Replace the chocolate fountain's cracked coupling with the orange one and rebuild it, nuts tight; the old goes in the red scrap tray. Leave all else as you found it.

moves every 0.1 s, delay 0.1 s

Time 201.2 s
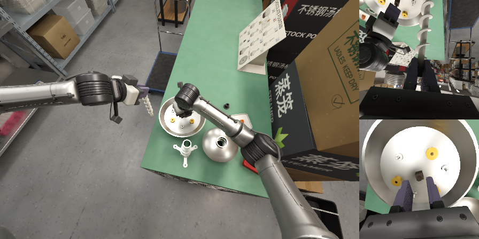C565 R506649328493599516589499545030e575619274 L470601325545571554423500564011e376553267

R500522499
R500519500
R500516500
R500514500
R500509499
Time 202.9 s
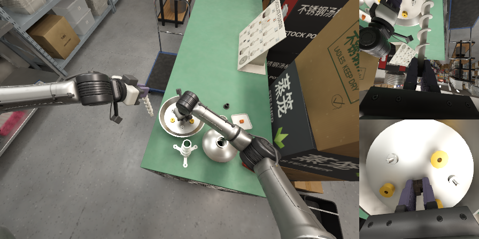C565 R506661328492599515587500549016e575622272 L470601325545571554423500564011e376553267

R500487500
R500484500500499500500
R500486500
hold
R500498500
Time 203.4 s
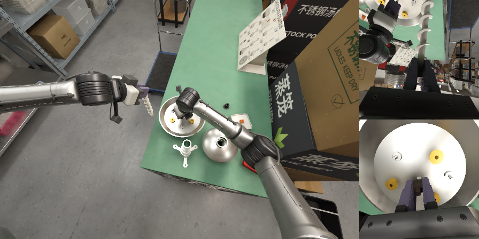C565 R507655328492598515587500549016e575620273 L470601325545571554423500564011e376552267

hold
hold
R501488499500501500500
R506478497500502500500
R524480488500506500500
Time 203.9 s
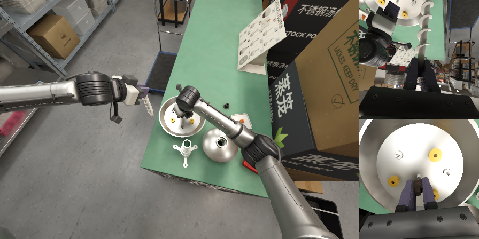C565 R507651328492598515587500549016e576620274 L470601325545571554423500564011e376552267

R543491477500511500500
R555498468500515500500e551509474
R558500466499517500500
R559501467499517500500
R559502467499516500500
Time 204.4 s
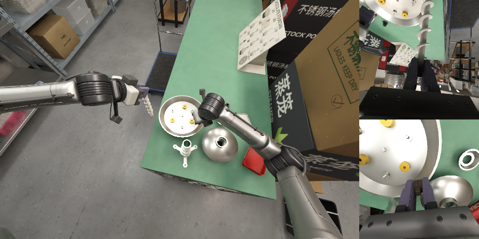C565 R531647315495598517596500527016e596622265 L470601325545571554423500564011e376553267

R559504467499516500500
R559506467500517500500
R559509467500517500500
R558512467499516499500
R558515467499516499500
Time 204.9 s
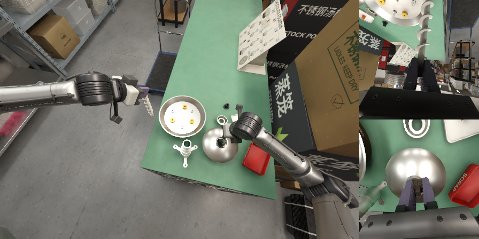C565 R562650298500598518600500498016e622622242 L470601325545571554423500564011e376553267

R557516468500516500500e541474448
R557515468500516500500
R556516469500515500500
R547522474500513500500
R536528480500510500500
